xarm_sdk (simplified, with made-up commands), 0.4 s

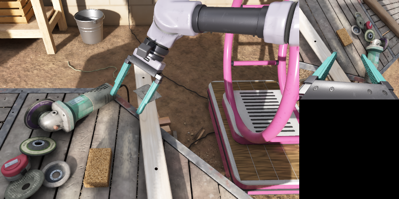R 513 -723 841, 32 -48 -81, -57 -78 24, 80. Camera 1033 -667 1313, -74 1 -67, 1 100 -1
arm.set_servo_cartesian([512.9, -723.4, 840.9, 163.6, -32.1, -27.2])
arm.set_gripper_position(850)

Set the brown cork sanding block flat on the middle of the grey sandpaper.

arm.set_servo_cartesian([546.9, -763.5, 821.8, 170.5, -26.7, -14.8])
